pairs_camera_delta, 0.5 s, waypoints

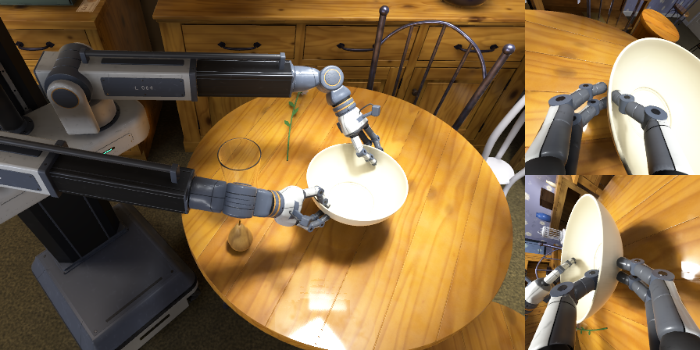R 147 84 938, 79 13 59, -31 93 21, 7, tips 0 -11 143, 12 14 146, -12 12 146. L 299 -42 1047, 51 85 12, -54 43 -73, 0, tips 0 5 144, 12 -16 145, -12 -8 146. Camera 1692, 0 -63 -77

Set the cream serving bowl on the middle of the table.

R: position x=+0 y=-34 z=+73 rotation rx=+0.6 ry=-4.0 rz=-7.0 grip=-7 thumb thumb_x=+0 thumb_y=+14 thumb_z=-7 index index_x=+0 index_y=-16 index_z=-8 middle middle_x=+0 middle_y=-23 middle_z=-11 | L: position x=-22 y=-46 z=+84 rotation rx=-0.2 ry=-4.5 rz=-5.5 thumb thumb_x=+0 thumb_y=-23 thumb_z=-15 index index_x=+0 index_y=+19 index_z=-8 middle middle_x=+0 middle_y=+21 middle_z=-12
